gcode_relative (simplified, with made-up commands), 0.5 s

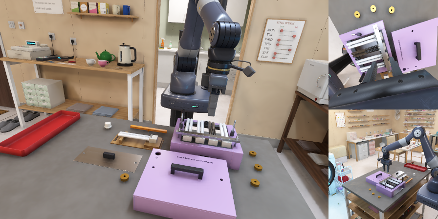R 522 139 1066, 0 -1 -100, 100 1 0, 38. Base. Camera 1094 84 1290, -91 -16 -39, -20 98 6

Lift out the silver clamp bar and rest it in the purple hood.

G91 G1 X0.1 Y0.3 Z-48.6
